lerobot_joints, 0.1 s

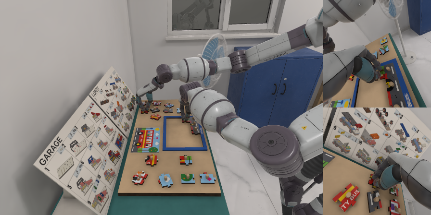R joints 65 30 -50 62 36 -53 26, 923 -273 850, 4 0 -100, 100 0 4, 0, tips 22 48 153, 34 64 155, 9 70 155. L joints 66 15 -70 83 60 -54 -12, 668 -195 849, 1 -4 -100, -33 94 -4, 0, tips 21 -48 153, 34 -69 154, 9 -64 154. Torso joints 538. Base. Camera 648 749 1451, 14 -86 -50, -99 -15 -3
{"right_j1.pos": 64.8, "right_j2.pos": 29.7, "right_j3.pos": -49.7, "right_j4.pos": 62.4, "right_j5.pos": 36.3, "right_j6.pos": -52.8, "right_j7.pos": 26.4, "right_grip.pos": 0, "right_thumb_x.pos": 21.7, "right_thumb_y.pos": 47.6, "right_thumb_z.pos": 153.1, "right_index_x.pos": 33.8, "right_index_y.pos": 64.3, "right_index_z.pos": 155.1, "right_middle_x.pos": 9.0, "right_middle_y.pos": 69.5, "right_middle_z.pos": 154.6, "left_j1.pos": 65.6, "left_j2.pos": 14.8, "left_j3.pos": -70.2, "left_j4.pos": 83.1, "left_j5.pos": 60.2, "left_j6.pos": -54.2, "left_j7.pos": -12.0, "left_grip.pos": 0, "left_thumb_x.pos": 21.0, "left_thumb_y.pos": -47.6, "left_thumb_z.pos": 152.6, "left_index_x.pos": 34.3, "left_index_y.pos": -69.3, "left_index_z.pos": 154.2, "left_middle_x.pos": 8.5, "left_middle_y.pos": -64.3, "left_middle_z.pos": 153.8, "t1.pos": 537.6, "forward.pos": 0.0, "left.pos": 0.0, "turn_left.pos": 0.0}

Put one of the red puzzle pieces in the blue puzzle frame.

{"right_j1.pos": 64.7, "right_j2.pos": 29.7, "right_j3.pos": -49.7, "right_j4.pos": 62.4, "right_j5.pos": 36.3, "right_j6.pos": -52.8, "right_j7.pos": 26.4, "right_grip.pos": 0, "right_thumb_x.pos": 22.5, "right_thumb_y.pos": 53.3, "right_thumb_z.pos": 151.4, "right_index_x.pos": 33.1, "right_index_y.pos": 62.4, "right_index_z.pos": 154.2, "right_middle_x.pos": 8.8, "right_middle_y.pos": 66.3, "right_middle_z.pos": 153.4, "left_j1.pos": 65.4, "left_j2.pos": 14.9, "left_j3.pos": -70.1, "left_j4.pos": 83.3, "left_j5.pos": 60.0, "left_j6.pos": -54.0, "left_j7.pos": -11.7, "left_grip.pos": 0, "left_thumb_x.pos": 21.1, "left_thumb_y.pos": -50.3, "left_thumb_z.pos": 152.1, "left_index_x.pos": 33.4, "left_index_y.pos": -67.3, "left_index_z.pos": 153.7, "left_middle_x.pos": 8.6, "left_middle_y.pos": -65.0, "left_middle_z.pos": 153.9, "t1.pos": 537.7, "forward.pos": 0.0, "left.pos": 0.2, "turn_left.pos": 0.0}
